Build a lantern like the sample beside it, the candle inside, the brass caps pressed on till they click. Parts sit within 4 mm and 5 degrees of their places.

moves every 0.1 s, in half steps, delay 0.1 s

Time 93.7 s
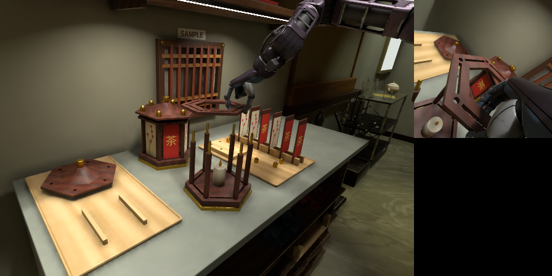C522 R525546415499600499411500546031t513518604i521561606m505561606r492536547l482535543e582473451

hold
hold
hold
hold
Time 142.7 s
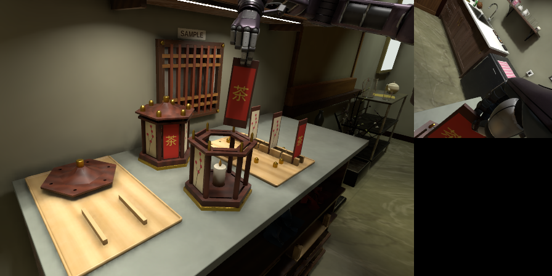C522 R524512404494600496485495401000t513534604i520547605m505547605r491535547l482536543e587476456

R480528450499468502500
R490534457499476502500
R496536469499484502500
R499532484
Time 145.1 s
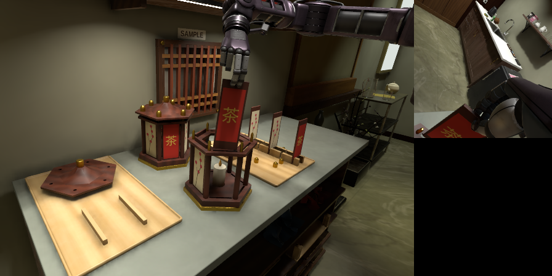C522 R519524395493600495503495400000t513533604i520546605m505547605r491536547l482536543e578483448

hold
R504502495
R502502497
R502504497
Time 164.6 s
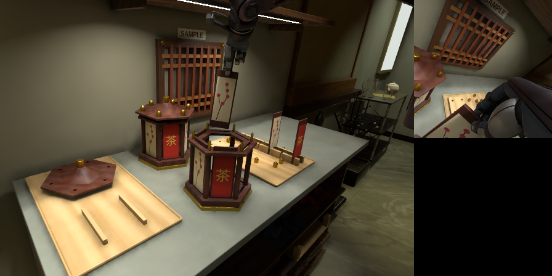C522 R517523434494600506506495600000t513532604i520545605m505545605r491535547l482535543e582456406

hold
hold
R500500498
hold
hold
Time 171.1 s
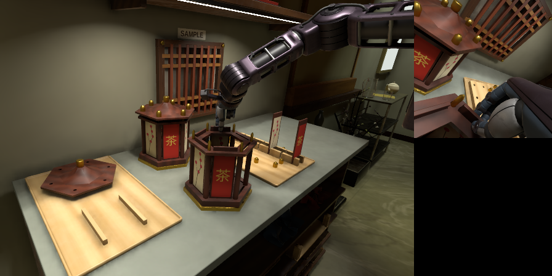C522 R515566431500600507492493599000t513532604i520545605m505545605r491535547l482535543e576490410

Rt500512496i498493497m499492496r500501500
R500500498t500511496m499493496
Rt500505498i499497498m500496498
Rt501500500i501500500m501500500r500499500
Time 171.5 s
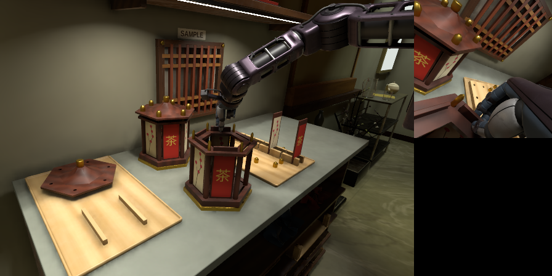C522 R515566431500600507492493599000t513532604i519545605m505544605r491536547l482535543e576490410

Rt500498500i501503500m501503500
Rt500496500i500505500m500505500
Rt500494500i500507500m500508500r500500502l500500501
Rt500493500i500505500r500500503l500499503
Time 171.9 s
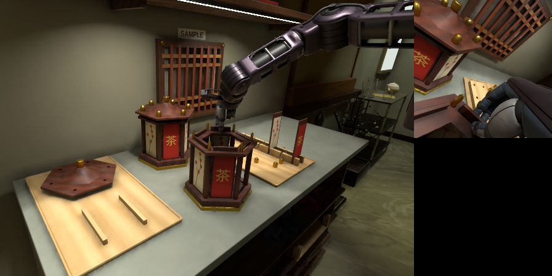C522 R515566431500600507492493599005t513530604i520548605m506547605r492535547l482535543e576490410

Rt500493501m500503500r500499503l501498504
Rt500493501r500499505l500499504
R501490496
R501476496t500493501i500502501m500502500r500500503l500500502
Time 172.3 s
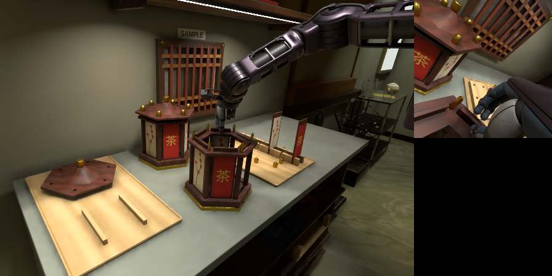C522 R515566431500600507492493599015t513525604i520553605m506553606r492534551l482533547e576490410

R500464500t500497500i500504500m500504500r500500502
R502458502500498500500t500501500l501500501
R512460516500494500500r500500501l500500501
R524466533500490500500l500500501
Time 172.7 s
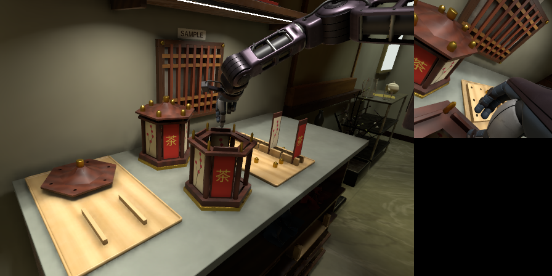C522 R515559431500600507491493599023t513520605i520556605m506556605r492534555l482533549e578486411

R544476552498484500500e556470533
R562482568496478499500e583482545
R575488574498476500500e599496547
R581496575498474500500
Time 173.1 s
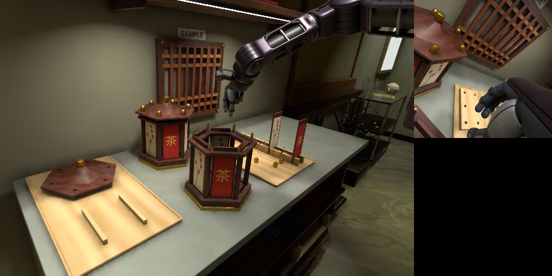C522 R523554442500600506480494598022t513522605i520557605m506557606r492534555l482533550e590481418

R580498571498474500500
R580502569498476500500
R580504569498476500500e583498515
R582504571498474498500e581510510
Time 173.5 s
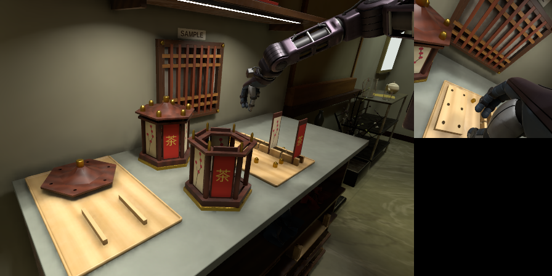C522 R541554458499600504462496593022t513522605i520557605m506557606r492534555l482533550e611481425

R582502571498474498500e578518506
R584506571498476500500e568514501
R582504571498476500500e551508498
R578504569498476498500e538518499
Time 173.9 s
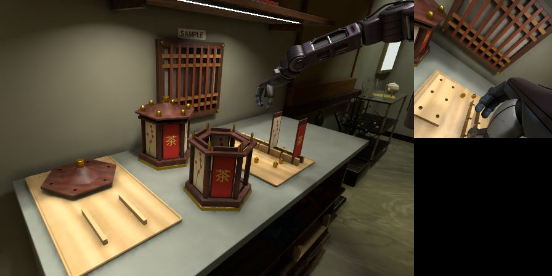C522 R559555473499600502446498584022t513522605i520557605m506557606r492534555l482533550e627483426

R569506561500478498500e530532500
R556510550500480498500e518534498
R538514531500486498500
R518518514
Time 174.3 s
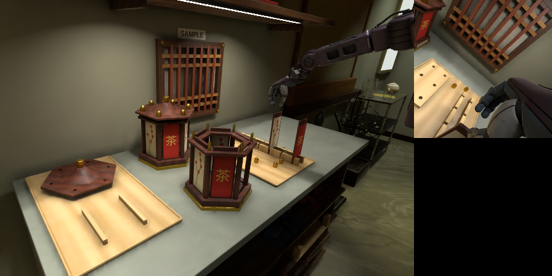C522 R574557487500600500433500575022t513522605i520557605m506557606r492534555l482533550e634489426

R506514503
R500506498500498500500
hold
hold
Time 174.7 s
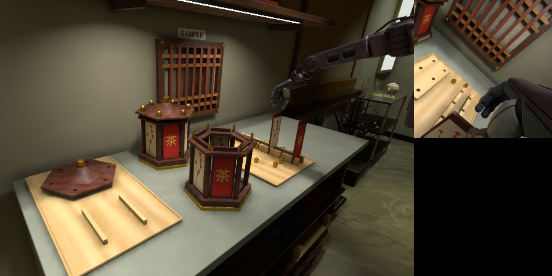C522 R576560489500600500431500572022t513522605i520557605m506557606r492534555l482533550e633492425

R499500496t500502500m500498500
R499512496t500504499m500498499
R496524498t500508498i500497499m500496498r500500499l501500499
R496530498t500505500i500496500m500495500r500500501l501500500
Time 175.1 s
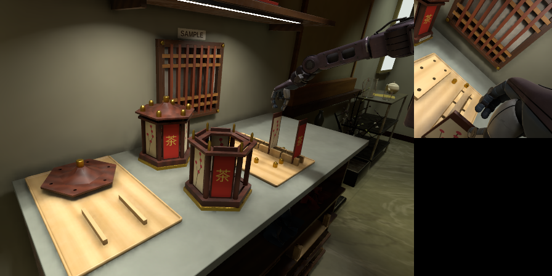C522 R577561489500600500431500572020t513523604i520557605m506555605r492534555l482533550e633493425

R496528498t500502501
R501518496t500501501i500498501m500497501r500500501l500500501
Rt500503500i500496500m500495500
R501498496t500505500i500496500m500495500
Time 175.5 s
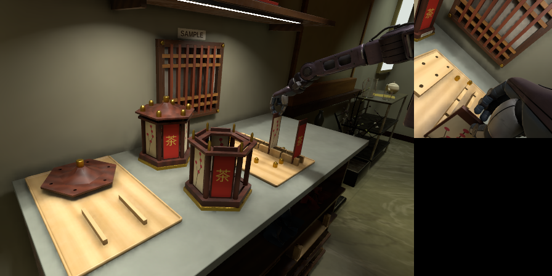C522 R576567490500600500431500572011t513528605i520553605m506551605r492534556l482533550e631497425

Ri500495500m500495500
Rt500504500i500496500m500495500
Rt499500500i500495500m500499500
Ri500495500
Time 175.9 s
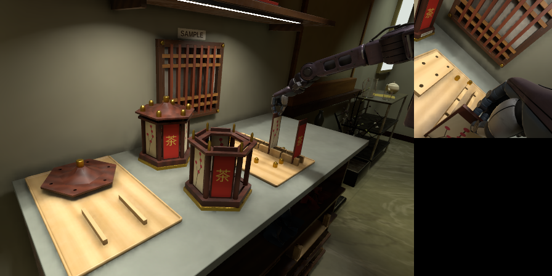C522 R576567489500600500431500572003t513531605i520548605m506546606r492534556l482533550e631497425

Rt500502499m500498499
R499496496t501509497i499499499m499495498r500500499
R499486496t502514495i499497498m499493497r500500498l500500498
R500472498t502517494i499495497m499492496r500500497l501500498
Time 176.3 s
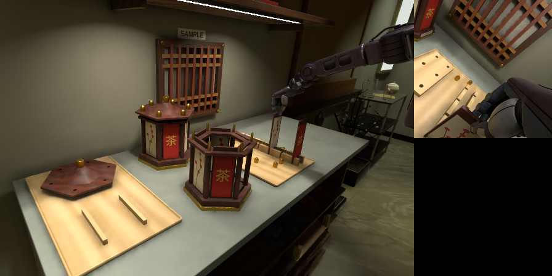C522 R576567489500600500431500572002t513530605i520545606m506545606r492534556l482533550e631497425

R501460496i499494497
R497454492t501515495r500500498l501500498
R492454471t501514495r500500498
R484454450502496498500r500500498l500500498
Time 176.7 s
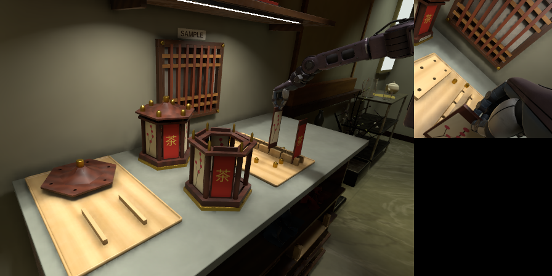C522 R576559489500600500431500572000t513533604i520546605m505545606r492533553l483533548e634492425

R477454424502494498500e533442492
R472452406500492500500r500500498l500500498e536450490
R469452397500492500500e538468489
R469450397500490500500
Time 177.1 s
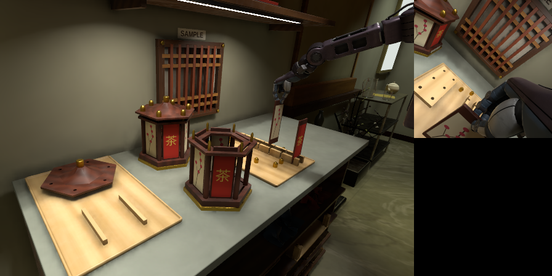C522 R572550475500600501428499569000t513532605i520546605m505545606r492533551l482533546e640482424

R469452399502490500500r500501498l500501498
R469454397502490498500
R467456397500492498500
R465456397500492500500
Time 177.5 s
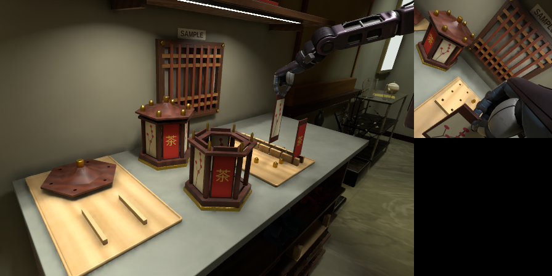C522 R565540454500600503424498564000t513532605i520546605m505545606r492534549l482534544e645477422

R465456399500490500500r499501499l500501500
R465458399500490500500e476466499
R463458398500490500500
R458458400502492500500
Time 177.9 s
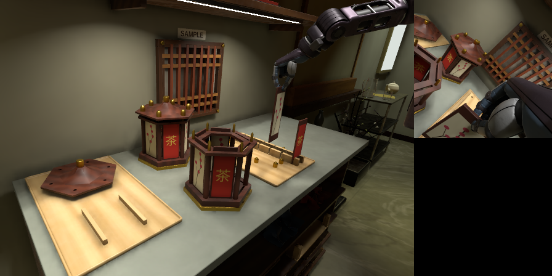C522 R558531433500600504420497559000t513532605i520546605m505545606r491535548l482535543e642471422

R454460401502492500500
R448464403502490500500r500501499
R437470413502490500500e416462493
R429478424502492502500e405466486
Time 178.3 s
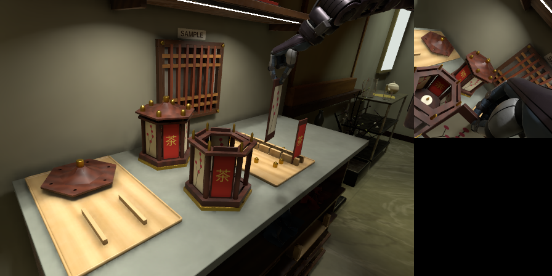C522 R548522413499600506416496554000t513532605i520546605m505545606r491535547l482535543e630464422

R432490445502494502500
R444502467502494502500
R468514486502496502500
R488520496
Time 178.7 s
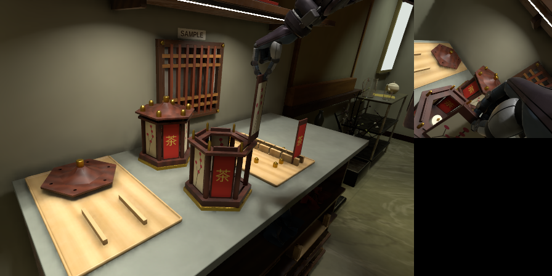C522 R534520401498600508413495550000t513532605i520546605m505545606r491536547l482535543e612460420

R498514498
hold
hold
hold
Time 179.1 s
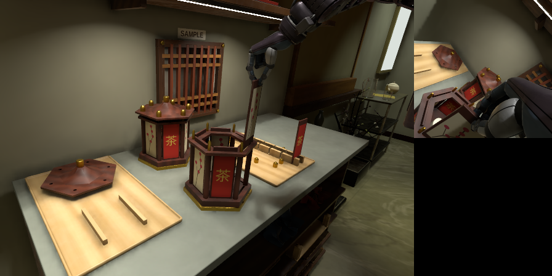C522 R533523401497600508413494549000t513532605i520546605m505545606r491536547l482535543e610462420

hold
R496502501502496496500
R492504503505494495500
R488504502505492495500
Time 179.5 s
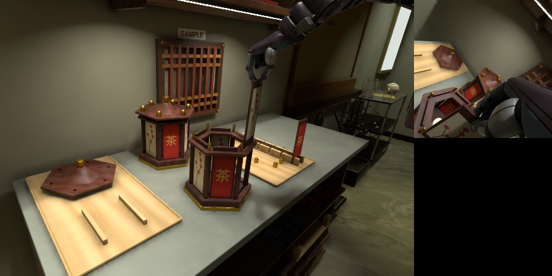C522 R533523401498600509413494548000t513532605i520546605m505545606r491536547l482535543e610462420

R488502500503492494500
R492502499
hold
hold
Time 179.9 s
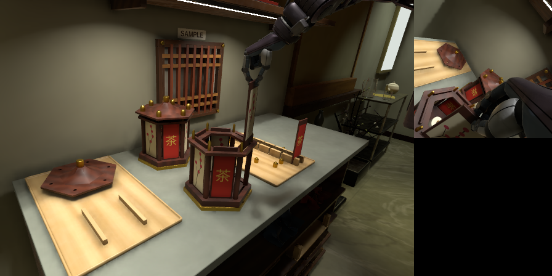C522 R531524402501599511410497544000t513532605i520546605m505545606r491536547l482535543e608462420

R500498498
hold
R499498496
hold
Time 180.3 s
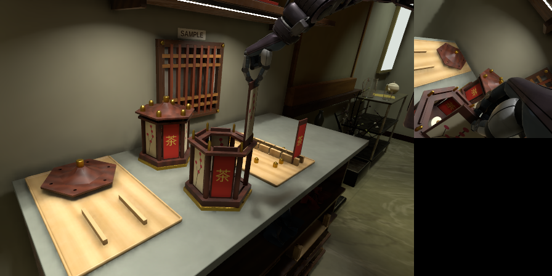C522 R531524402501599511410496544000t513532605i520546605m505545606r491536547l482535543e608462420

R499500494
R499502496
R499506496
R499508496
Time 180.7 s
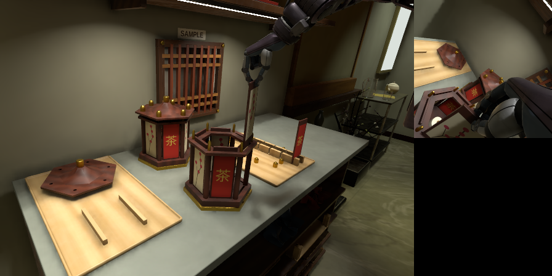C522 R531524402501599511410496544000t513532605i520546605m505545606r491536547l482535543e608462420

R499504494
R497502494
R498500498498498502500
R501500504494500503500
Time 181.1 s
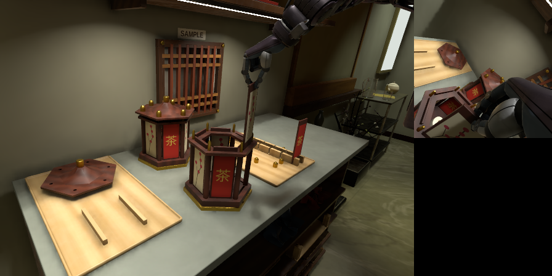C522 R531525401501599511410496544000t513532605i520546605m505545606r491536547l482535543e607462420

R505502507494500503500m499491495
R505504507494500503500
R505504507
R502502502498500502500
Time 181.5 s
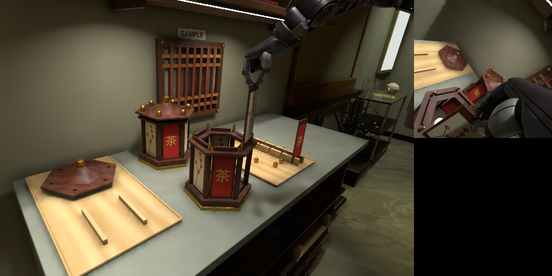C522 R531526403499600506410496544000t513532605i520546605m505545605r491536547l482535543e611464421

hold
hold
hold
R498514498
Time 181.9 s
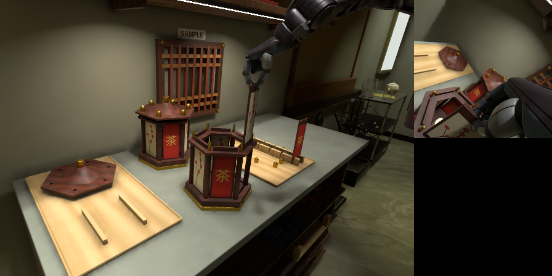C522 R532526403498600505410496544000t513532605i520546605m505545605r491536547l482535543e612465422

R498532498
R498554498e487530506
R498572498
R500586498500500498500
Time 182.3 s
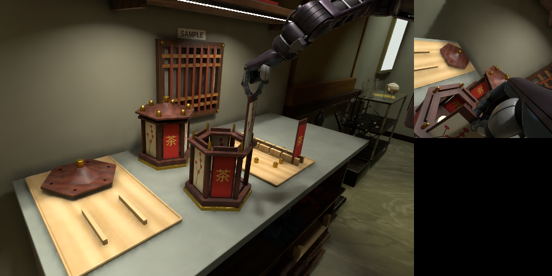C522 R532535404498600505410496544000t513532605i520546605m505545605r491536547l482535543e610469423

R500588498
R498586498e485562504
R499580496e490558503
R499562496e492548501
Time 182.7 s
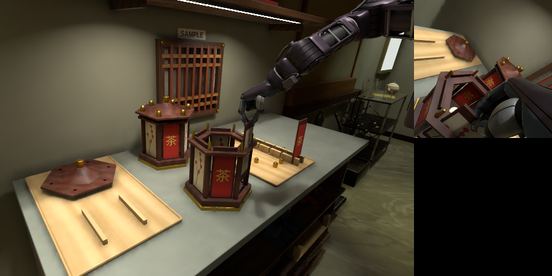C522 R532553404499600505410497544000t513532605i520546605m505545605r491536547l482535543e607482424

R501540496i498493497e494528499
R500518498e496512499
Re502504500
R498498498
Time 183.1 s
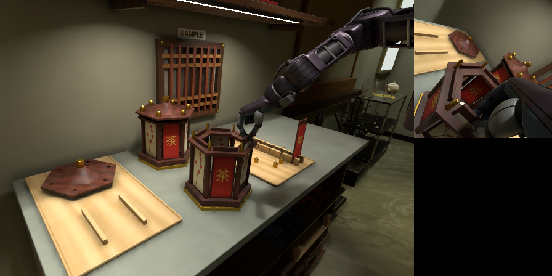C522 R532561404499600505410497544000t513532605i520546605m505545605r491536547l482535543e606489424

hold
hold
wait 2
R499500496500500502500
R499502496
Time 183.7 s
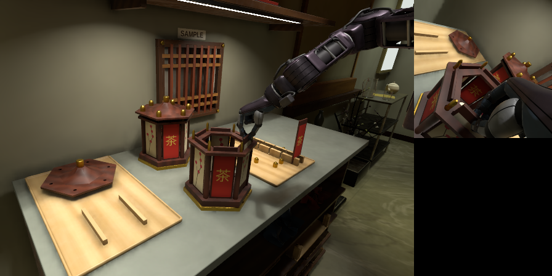C522 R532561404499600505410497544000t513532605i520546605m505545605r491536547l482535543e606489424

R500504498
R500506498
R498508498
R499510496
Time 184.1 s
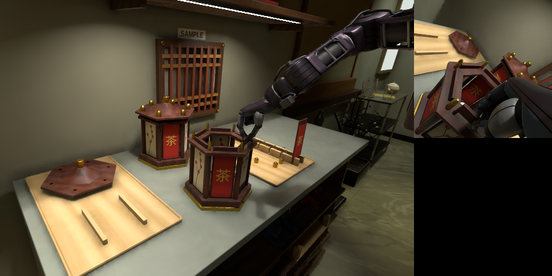C522 R532562404498600505410496544000t513532605i520546605m505545605r491536547l482535543e606490424

R499498496
hold
R498500498
hold
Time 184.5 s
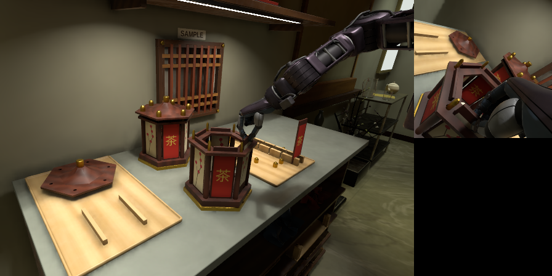C522 R532562404498600505410496544000t513532605i520545605m505544605r491536547l482535543e606491424

hold
hold
R498494498
R498492498
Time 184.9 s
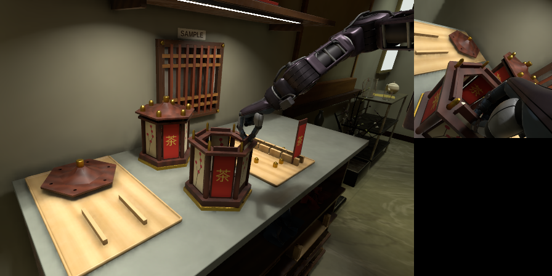C522 R532562404498600505410496544000t513532605i520545605m505544605r491536547l482535543e606491424

hold
hold
hold
Rt500514495m500492497
R498500498498500500500
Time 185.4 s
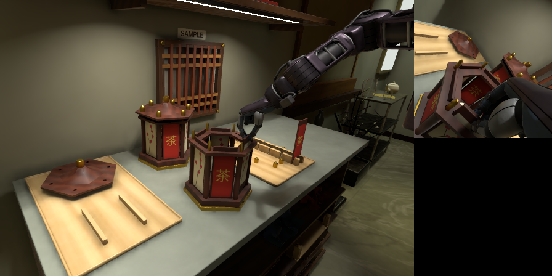C522 R532561404498600505410496544000t513532605i520545605m505544605r491536547l482535543e606490424

hold
hold
R500504498
R501508496
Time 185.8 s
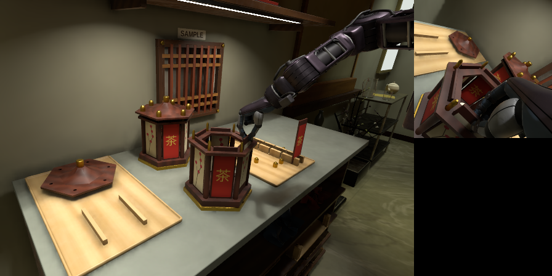C522 R532561404498600504410497544000t513532605i520545605m506544606r491536547l482535543e607490424

R499510496
R499510496
R499498496
R498496498
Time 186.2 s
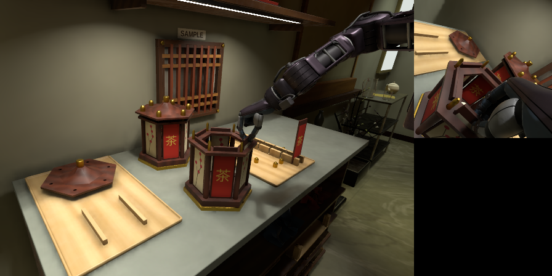C522 R532563404498600504410496544000t512532605i519545604m506544606r491536547l482535543e607492424

hold
hold
hold
Rt502514495i499495498m499492495
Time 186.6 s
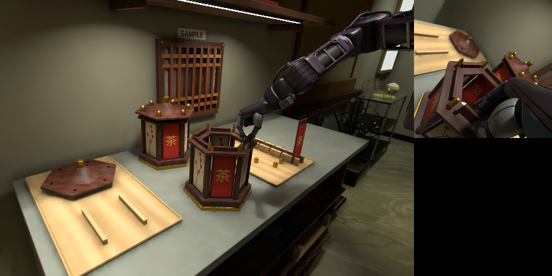C522 R532562404498600504410497544000t512532605i519545604m506545606r491536547l482535543e607491424

R499498496
R499494496
R498492498
R500494498
